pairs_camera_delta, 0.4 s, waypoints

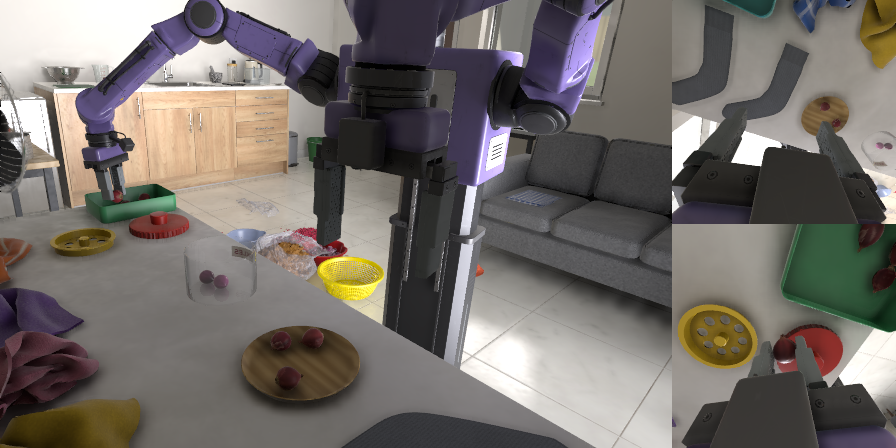R -560 -79 1159, 1 92 39, 31 -38 87, 31. L 36 18 418, -5 94 35, -81 -24 54, 94. Base. Camera 1234, 5 -94 -35

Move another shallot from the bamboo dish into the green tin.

R: position x=-27 y=-33 z=+121 rotation rx=+2.2 ry=+22.9 rz=+8.6 grip=-2 | L: position x=+0 y=+0 z=+0 | base forward=+0 left=+0 turn_left=+0.0
